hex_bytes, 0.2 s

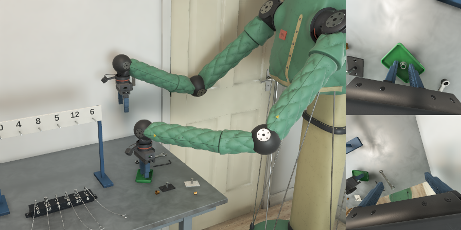R -232 665 1815, 0 100 0, -33 0 94, 110. L -114 881 1543, 0 100 -1, -51 1 86, 28. Camera 901, 0 36 93, 100 -1 0

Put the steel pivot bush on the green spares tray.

8008008008008008000008008017F2800800800BE5
